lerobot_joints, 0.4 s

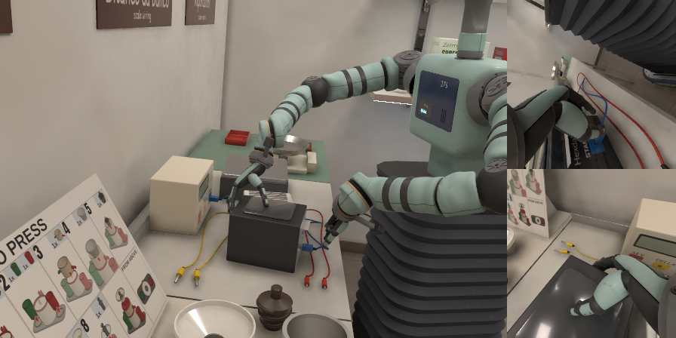R joints 77 21 -81 64 84 -49 109, 567 78 123, -21 66 -72, 87 -21 -44, 75, tips 14 2 105, 20 88 104, 6 91 104. L joints 45 62 -70 111 99 -40 -64, 384 141 68, 35 -13 -93, 34 94 0, 13, tips 13 -21 104, 13 -58 105, 6 -37 63. Torso joints 305. Base. Camera 760 1119 574, -17 -93 -31, -98 15 8
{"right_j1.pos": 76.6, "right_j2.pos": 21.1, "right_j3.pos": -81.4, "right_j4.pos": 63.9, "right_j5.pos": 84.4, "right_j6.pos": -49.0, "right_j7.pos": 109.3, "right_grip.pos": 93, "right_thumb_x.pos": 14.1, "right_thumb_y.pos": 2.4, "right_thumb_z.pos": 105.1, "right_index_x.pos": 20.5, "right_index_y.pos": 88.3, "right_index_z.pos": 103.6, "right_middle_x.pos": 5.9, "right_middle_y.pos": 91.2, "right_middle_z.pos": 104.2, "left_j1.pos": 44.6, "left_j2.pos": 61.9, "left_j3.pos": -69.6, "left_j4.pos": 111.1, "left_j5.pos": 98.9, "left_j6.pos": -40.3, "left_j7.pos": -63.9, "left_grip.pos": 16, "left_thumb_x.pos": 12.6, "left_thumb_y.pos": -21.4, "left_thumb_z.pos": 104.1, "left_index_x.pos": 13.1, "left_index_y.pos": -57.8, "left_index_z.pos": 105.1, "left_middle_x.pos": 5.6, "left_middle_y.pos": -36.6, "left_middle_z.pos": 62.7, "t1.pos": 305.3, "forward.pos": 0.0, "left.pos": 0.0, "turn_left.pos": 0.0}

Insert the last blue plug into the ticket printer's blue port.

{"right_j1.pos": 76.5, "right_j2.pos": 21.4, "right_j3.pos": -81.6, "right_j4.pos": 64.6, "right_j5.pos": 84.8, "right_j6.pos": -49.6, "right_j7.pos": 110.1, "right_grip.pos": 71, "right_thumb_x.pos": 13.1, "right_thumb_y.pos": 7.5, "right_thumb_z.pos": 105.1, "right_index_x.pos": 17.6, "right_index_y.pos": 76.4, "right_index_z.pos": 105.8, "right_middle_x.pos": 4.0, "right_middle_y.pos": 81.6, "right_middle_z.pos": 105.1, "left_j1.pos": 44.5, "left_j2.pos": 62.0, "left_j3.pos": -69.6, "left_j4.pos": 111.2, "left_j5.pos": 98.9, "left_j6.pos": -40.2, "left_j7.pos": -64.0, "left_grip.pos": 16, "left_thumb_x.pos": 12.5, "left_thumb_y.pos": -20.8, "left_thumb_z.pos": 104.1, "left_index_x.pos": 12.8, "left_index_y.pos": -58.1, "left_index_z.pos": 105.1, "left_middle_x.pos": 5.6, "left_middle_y.pos": -36.7, "left_middle_z.pos": 62.9, "t1.pos": 305.3, "forward.pos": 0.1, "left.pos": -0.1, "turn_left.pos": 0.0}
